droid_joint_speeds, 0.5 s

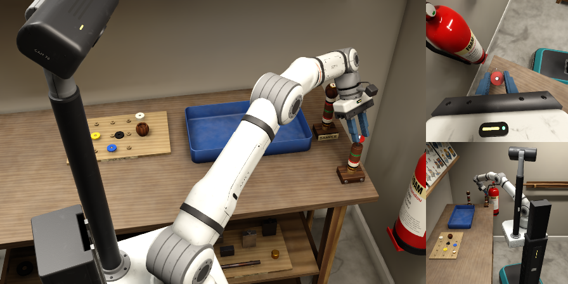R joints -32 55 55 -28 80 -66, 690 272 176, 12 -47 -88, -97 -26 0, 30. Torso joints 551. Base. Camera -71 -582 1138, 25 69 -68, 93 -36 -2

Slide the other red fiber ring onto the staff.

[0.00, 0.03, 0.06, -0.02, -0.09, 0.06, 1.00, 0.000, 0.000, 0.000, 0.000]
